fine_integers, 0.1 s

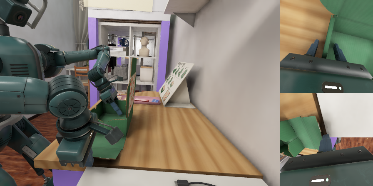R 457 -276 20, 1 39 -92, 0 -92 -39, 0. L 476 105 24, 55 5 -83, 2 -100 -5, 50. Base. Camera 590 -614 285, -3 97 -23, 100 4 5
45692,-27614,1993,-27409,80,-96,0,47576,10498,2395,-29534,17,-8901,4993,0,0,0

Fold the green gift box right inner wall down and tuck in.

45729,-27053,3976,-27057,100,2,28,47668,10669,1496,-29468,42,-9095,4993,-7,-1,0
